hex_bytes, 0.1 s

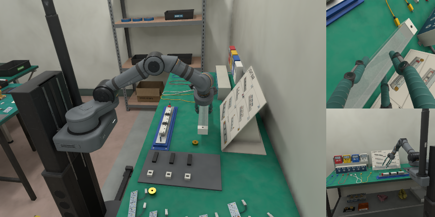R 192 650 1103, 11 82 56, 14 -58 81, 60. Base. Camera 734, -3 50 87, 100 7 0

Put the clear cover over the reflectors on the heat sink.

9087F978E8008008008E5800800800
